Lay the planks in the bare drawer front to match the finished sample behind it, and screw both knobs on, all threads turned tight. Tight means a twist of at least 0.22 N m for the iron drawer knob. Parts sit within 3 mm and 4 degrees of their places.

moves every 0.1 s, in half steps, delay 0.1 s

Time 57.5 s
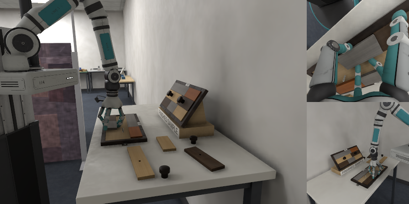C512 R445584512493600498597507522060t500463647i606466635m523532646r478531647l395466635e426423498

Rt500499500m501502500
Rt500498500m502502500r499501500
Rt500497500i503499497m501501500r499501500l497499498
Ri505498496l495498496
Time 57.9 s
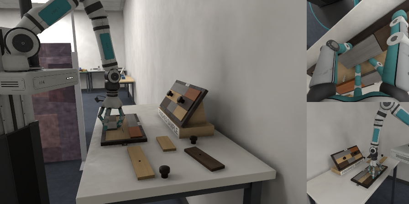C512 R445584512493600498597507522063t500462647i606466635m524534646r477532647l395466635e426423498

R497498498i506498495m499499500l494498495
R494498498m499498500
R494498498i502499498l497499497
R495498497i501500499
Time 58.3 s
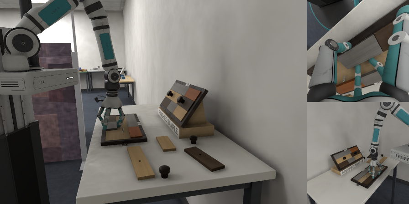C512 R444584512493600498597507522066t500460647i612464630m524534646r476533647l389464631e425423498

R495498497
hold
Ri502499498
hold
hold
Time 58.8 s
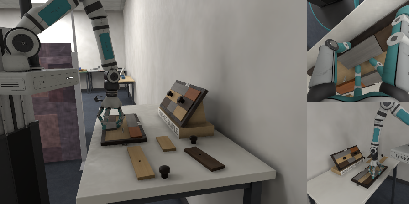C512 R444583512493600498597507522066t500460647i611464631m524534647r476533647l388463629e425423498

R498482499i501500499m499498500
R505464496
R521452483
R541452467501500498500t500499500m501501500r499500500
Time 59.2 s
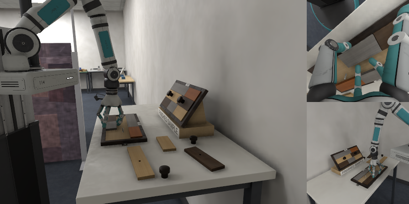C512 R444580512493600498597507522065t500460647i612464630m524533647r476533647l388463629e423420496

R563468453i502499498
R579488440501500498500
R585498434499502497500t500499500r500501500
R586498433i501500499r500501500
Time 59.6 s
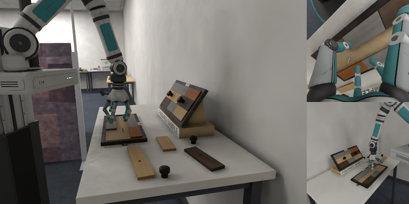C512 R457573503494600499597506522066t500459647i612463630m524533647r475533647l388463629e425417486

R585498434499500497500t500499500m501501500
R585498434501500496500
R583500433t500499500m501501500r499501500
R585498434499502494500
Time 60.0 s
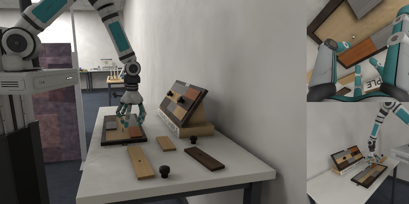C512 R476573489496600500598504521068t500458647i611464630m525534647r475534647l388463629e432421477

R585498434t500498500i502499498m501501500r499502500
R583498433499502497500t500499500m500501500r499501500
R583498433499502497500t500499500m501501500r499501500
R582500435501502496500
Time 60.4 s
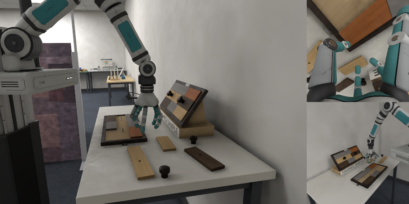C512 R495574475497600500598503520071t500456647i612464630m526535647r474535647l388463629e439426469

R577506439t500499500m501501500r499501500
R566512448499500497500
R538522468
R512530489
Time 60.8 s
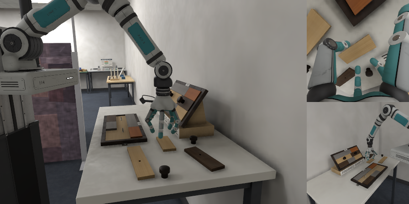C512 R512575462499600500598501520073t500456647i613463629m526536647r474536647l388463629e446435462

R498520499
hold
R497498498
hold
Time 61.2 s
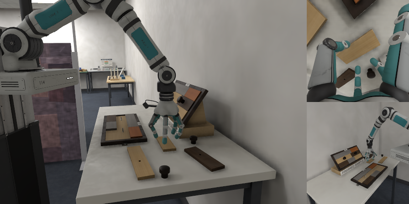C512 R514579461499600500598501520074t500455647i613463629m526536647r473536647l388463629e448438461

hold
hold
R498518499
R497536498
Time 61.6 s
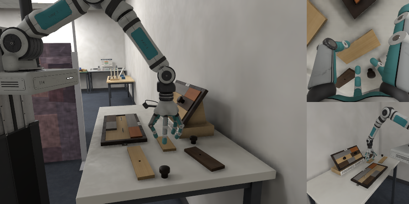C512 R514580460500600500598500520074t500455647i613463629m526536647r473536647l388463629e448438461

R497540498
R497528498
R497514498
hold
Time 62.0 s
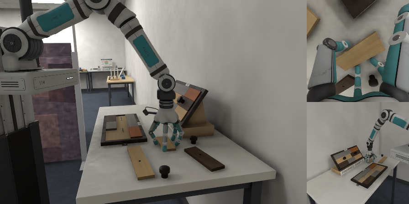C512 R513587460500600500598500520074t500455647i613463629m526536647r473536647l388463629e451443461

hold
Rt500503500m499499500r501498500
Rt500506500m497496500r503496500
hold
Rt500506500m497496500r503496500
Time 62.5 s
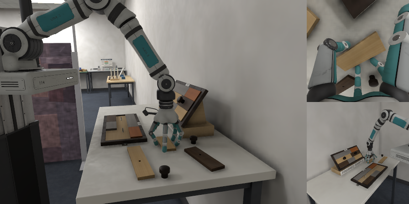C512 R513588460500600500598500520071t500458647i613463629m526535647r474535647l388463629e451444461

Rt500506500m497496500r503496500
Rt500506500m497496500r503496500
Rm497496500r503496500
Rt500504498i499500501m499498499r501498499l500500501
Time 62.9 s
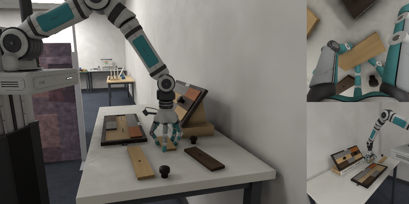C512 R513587460500600500598500520060t500464648i613463629m523531647r477531647l388463629e451444461

Ri498501502r501498499l501501502
Ri497501503l503501503
Ri497501503l505502504
Rl503501503
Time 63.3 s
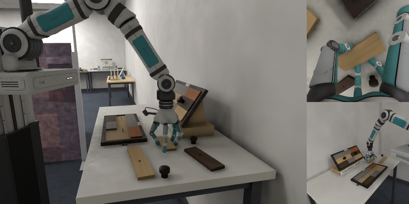C512 R513588460500600500598500520060t500464647i611464631m523531646r477531647l389464631e451444461

Rl504501503
R498496499
R498482499
R497462501
R489440502
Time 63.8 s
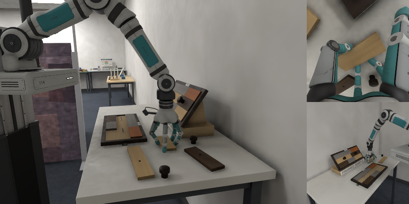C512 R513586460500600500598500520060t500464647i610464632m523531646r477531647l394465635e451443461

R474430507
R446446516
R418474525
R403492529
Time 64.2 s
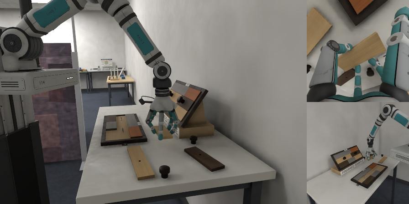C512 R507574462500600500598500520060t500464647i609464632m523531646r477531647l394465635e444432462

R402496531
R401498530
R399498531
R399498531
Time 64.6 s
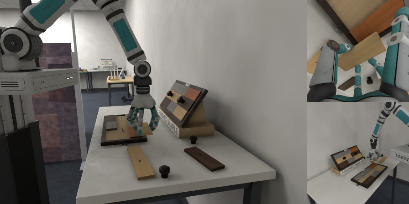C512 R487573469500600500598500520060t500464647i609464632m523531646r477531647l394465635e436422466

R402498531
R401498530
R403500529
R413510526
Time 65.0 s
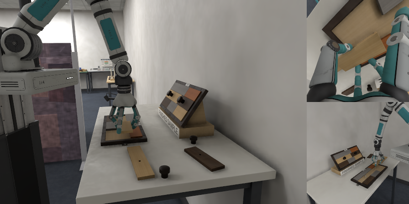C512 R466573476500600500598500520060t500464647i609464632m523531646r477531647l394465635e428416470

R428522521
R459530511
R486530503
R498520499
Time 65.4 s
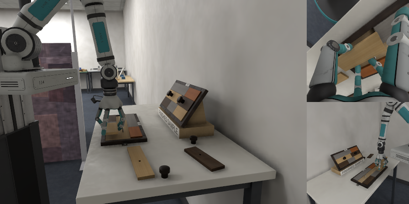C512 R451578481500600500598500520060t500464647i609464632m523531646r477531647l394465635e428416475

hold
R497498498
hold
hold
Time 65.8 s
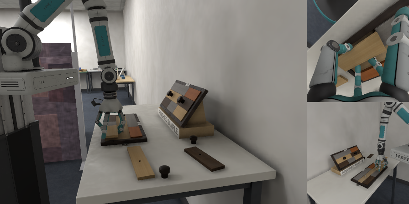C512 R451580481500600500598500520060t500464647i609464632m523531646r477531647l394465635e430418476

R497500498
R496502499
R496506499
R498508499
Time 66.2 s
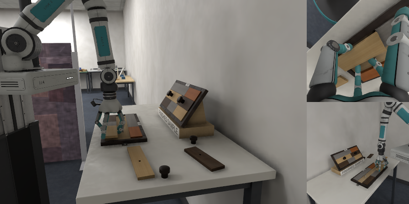C512 R451581481500600500598500520060t500464647i609464632m523531646r477531647l394465635e430418476

R497506501
R497504501
R497502501
R498502499
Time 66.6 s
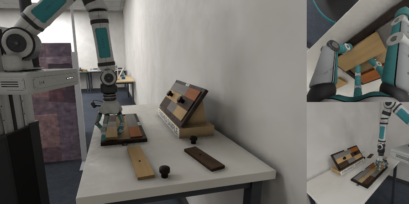C512 R451583481500600500598501520060t500464647i609464632m523531646r477531647l394465635e432420476

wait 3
Rt500501500m500499500r500499500
Rt500501500m500499500r500499500
Rt500499500m500501500r500501500
Rm501501500r499501500
Rt500499500
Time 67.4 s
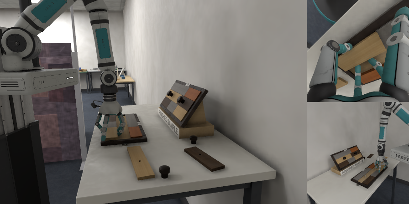C512 R451583481500600500598500520061t500463647i609464632m523532647r477532647l394465635e432420476

Rt500498500m501501500r499501500
Rt500497500i502500498l496499497
Ri502499498l495499496
R496498499i503499497l494498495
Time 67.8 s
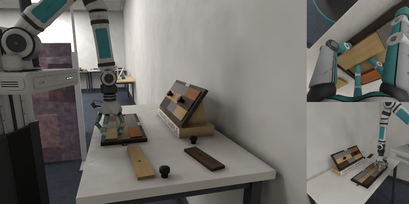C512 R451583481500600500598500520064t500461647i610464632m524533647r476533647l394465635e432420476

R494498498t500499500
R492498497
Ri503499497
Rl499500499
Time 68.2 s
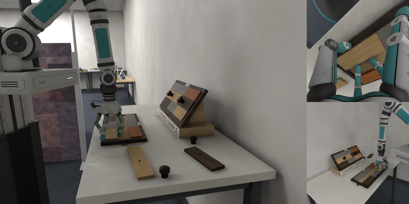C512 R450583481500600500598500520066t500460647i610464632m524533647r476533647l388463630e432420477

R497500498
Ri503499497
hold
Ri503499497m500499500r500499500
Rm499499500
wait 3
R498484499r500499499
R501466498m500499500r500498499
